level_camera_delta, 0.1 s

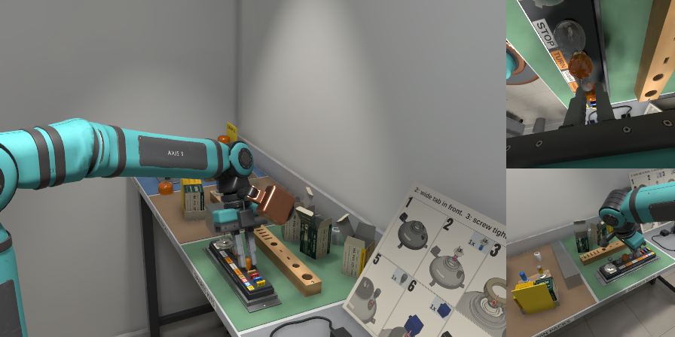R -3 581 934, 18 91 -38, 90 0 43, 15. Camera 636, 1 36 93, 100 -2 0

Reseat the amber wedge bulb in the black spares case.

R500499500500500500498
